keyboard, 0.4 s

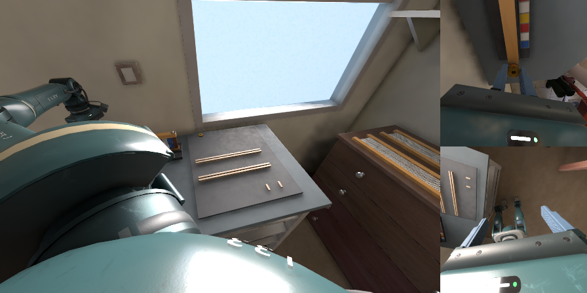R 363 76 56, 0 100 0, 68 0 -73, 110. L -521 393 498, -1 100 -1, -12 -1 -99, 25. Base. Head 47 42. Camera 548, 0 67 74, 100 0 0

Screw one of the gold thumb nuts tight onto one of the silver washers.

L> f2 x25
